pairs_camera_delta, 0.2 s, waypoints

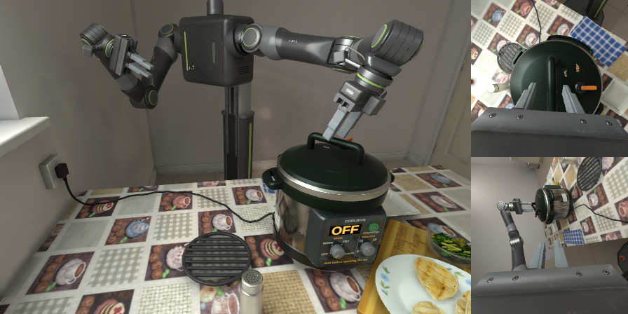R -266 -264 798, 84 53 -12, -41 76 50, 15. L 235 -55 610, -32 75 57, 78 -13 61, 50. Camera 1281, 0 -91 -42

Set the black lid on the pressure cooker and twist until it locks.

R: position x=+0 y=+0 z=+0 rotation rx=+0.0 ry=-0.1 rz=-0.1 | L: position x=+0 y=-30 z=-13 rotation rx=+0.1 ry=+0.0 rz=+0.0
